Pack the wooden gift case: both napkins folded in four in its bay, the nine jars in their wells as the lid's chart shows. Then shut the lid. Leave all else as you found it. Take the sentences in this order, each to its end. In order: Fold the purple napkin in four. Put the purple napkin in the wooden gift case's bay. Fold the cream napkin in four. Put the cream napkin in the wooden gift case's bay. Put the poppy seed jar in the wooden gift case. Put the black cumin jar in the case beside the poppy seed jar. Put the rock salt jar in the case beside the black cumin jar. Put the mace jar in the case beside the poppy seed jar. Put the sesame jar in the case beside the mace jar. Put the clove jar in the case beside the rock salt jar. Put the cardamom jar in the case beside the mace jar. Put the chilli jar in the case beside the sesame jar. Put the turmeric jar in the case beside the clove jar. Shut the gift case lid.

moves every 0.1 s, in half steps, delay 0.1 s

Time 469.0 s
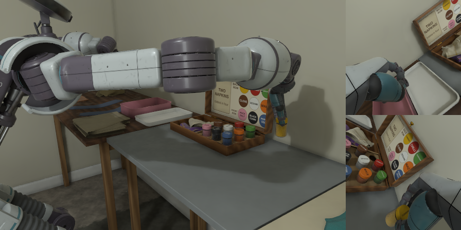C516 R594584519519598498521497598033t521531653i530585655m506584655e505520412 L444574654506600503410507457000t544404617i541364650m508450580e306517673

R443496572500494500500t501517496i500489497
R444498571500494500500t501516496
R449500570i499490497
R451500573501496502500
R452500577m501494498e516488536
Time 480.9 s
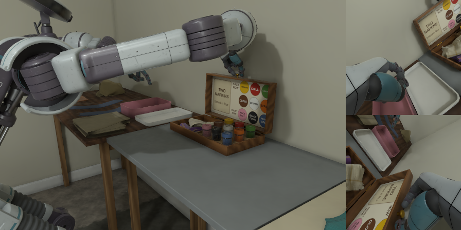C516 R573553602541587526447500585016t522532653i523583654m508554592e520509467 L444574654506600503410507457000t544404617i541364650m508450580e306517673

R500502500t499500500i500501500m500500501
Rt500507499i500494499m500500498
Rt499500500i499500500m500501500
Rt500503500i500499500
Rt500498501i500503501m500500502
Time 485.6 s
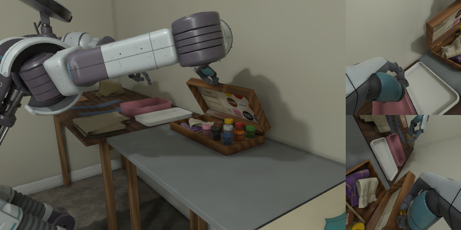C516 R540561581556575535447500585002t521542652i525573653m509556579e512509431 L444574654507600503410507457000t544404617i541364650m508450580e306517673

R465530479503500495500
R466532481503500495500
R466534481503500495500
R469536481503500495500
R471538483503500495500
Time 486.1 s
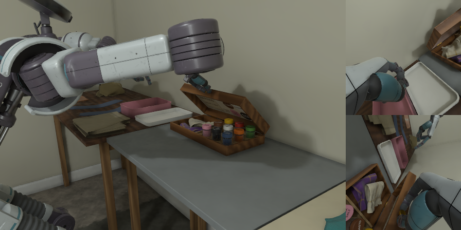C516 R531568576560571537447501585001t522542652i525573653m509556579e509512423 L444574654507600503410507457000t544404617i541364650m508450580e306517673

R472540484503500495500
R473542483503500495500
R476542486503500495500e495536475
R479542486503500495500
R480540488503500495500
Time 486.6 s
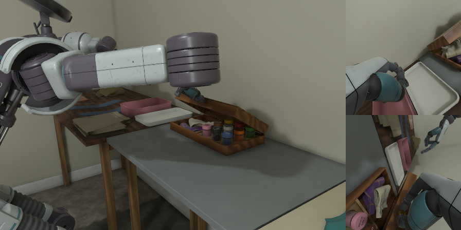C516 R524577571563567539447501585001t522542652i525573653m509556579e508518418 L444574654507600503410507457000t544404617i541364650m508450580e306517673

R484538490503500495500
R487536493503498495500
R489532493
R492528493503500497500
R495524497503502495500
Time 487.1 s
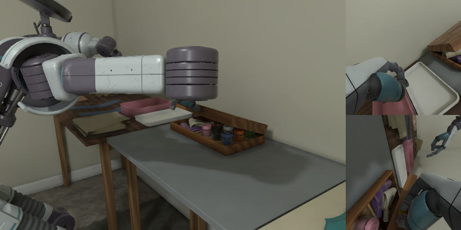C516 R519586568566563541446500584001t522543652i525573653m509556579e506526414 L444574654507600503410507457000t544404617i541364650m508450580e306517673

R496520498503500495500
R499518498502500496500e500506500
R500512500503500497500e500496500
R501506502502500499500t506524491e500500500
Re501500504
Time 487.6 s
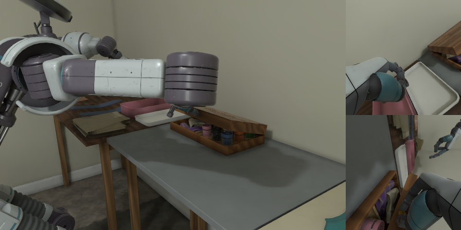C516 R518590567568560543447500585001t522543652i525573653m509556579e506528413 L444574654507600503410507457000t544404617i541364650m508450580e306517673

hold
hold
R504506502502500496500
R500514500505500493500e499510498
R499524498507500492500e499514498
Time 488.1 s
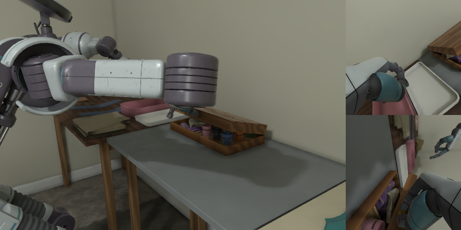C516 R518590567569558543446501584001t523543652i525573653m509556579e506529413 L444574654507600503410507457000t544404617i541364650m508450580e306517673

R497530497507500489500e499518498
R497534497507500487500e499524498
R497532497509500485500e497528497
R497534497510500487500e498528494
R499534496508500488500e497528497
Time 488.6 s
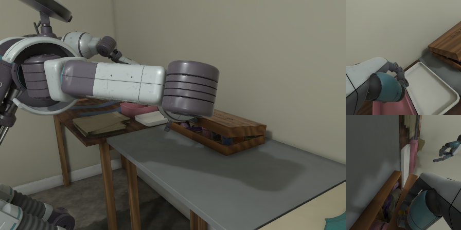C516 R516598566574548547446501584001t523543652i525573653m509556579e505533412 L444574654507600503410507457000t544404617i541364650m508450580e306517673

R500530497508502488500e500524503
R500528497507502489500e500522500
R502524499505500491500e500520503
R502522499505500491500e501516504
R503516500507500492500e501512504
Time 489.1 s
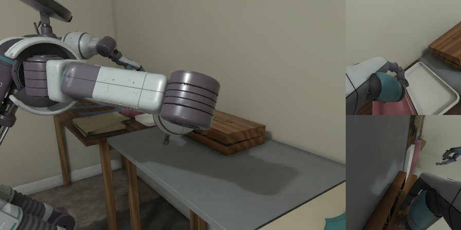C516 R515605565578538549447501584001t523543652i525573653m509556579e505540412 L444574654506600503410507457000t544404617i541364650m508450580e306517673

R503516500505500493500e503506507
R503512500e503502507
R504510499502500496500e503500503
hold
R504504502
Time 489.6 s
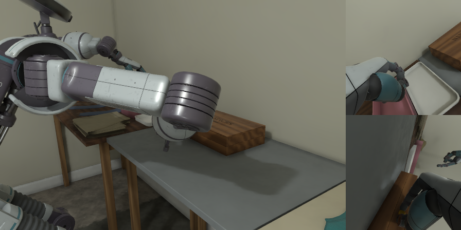C516 R514607565580533551446501584001t523543652i525573653m509556579e506541413 L444574654507600503410507457000t544404617i541364650m508450580e306517673

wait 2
Rt503512496i501489496
Rt500499500i500499500
Ri500501500
hold
Rt501500500i500501500
Rt500499500
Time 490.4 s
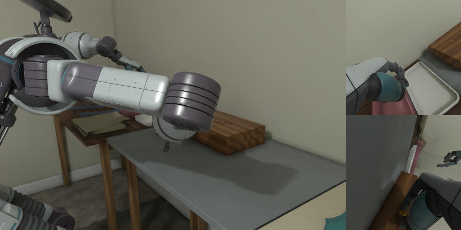C516 R514608565580533550446501584004t522541652i525575654m509556579e506541414 L444574654507600503410507457000t544404617i541364650m508450580e306517673

Rt501495500i500504500m500500501
Rt499488500i498511500m500499506
Rt499489501i497513501m500498509
Rt499493501i498507501m500498509
Rt500498501i500501501m500500507
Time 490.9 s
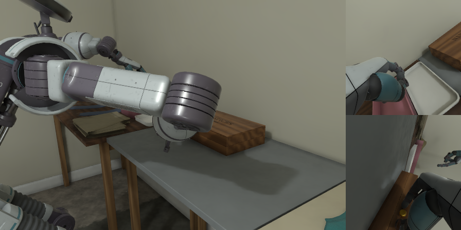C516 R515608565580533550446501584020t522530653i522588654m509554586e506541414 L444574654506600503410507457000t544404617i541364650m508450580e306517673

Ri500498500m500500503
Ri500499500m500501503
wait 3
Rt500499500
R503500500t499499500
hold
hold
R495498497t499495500i499503500
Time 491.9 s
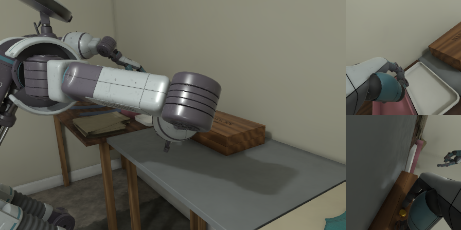C516 R515608565580533550447501585021t522530653i522587655m509555593e506541414 L444574654507600503410507457000t544404617i541364650m508450580e306517673

R487494493t499496500i500501500e499488496
R480486485498502504500t500495500i500504500e499474498
R479476484498504507500t501500500i500501500e499462493
R481468482496506508500t500497500i499504500e498458494
R486464483496506508500t500499500i499501500e497452490
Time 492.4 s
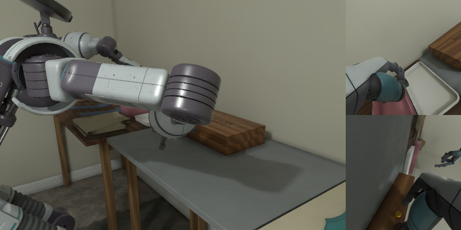C516 R511604562580536549448500585027t521525653i522590655m509555593e506537413 L444574654506600503410507457000t544404617i541364650m508450580e306517673

R493464482494508512500t500496500i499504500
R499466483493510516500t500499500i500501500
R501466482492512519500t500497500i500504500
R502466477494512518500t500499500i500501500
R507464474494510518500t500496500i500504500
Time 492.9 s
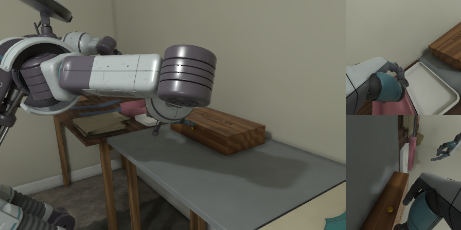C516 R510595556578550539456498590033t521521653i522595655m509555593e503524408 L444574654506600503410507457000t544404617i541364650m508450580e306517673

R513464469494510518500t501499500i500501500
R516464466494510518500t501496500i500503500
R519464464491512518500t500499500i500501500
R523464461491512518500t500496500i500504500
R524464457492512519500t500499500i500501500
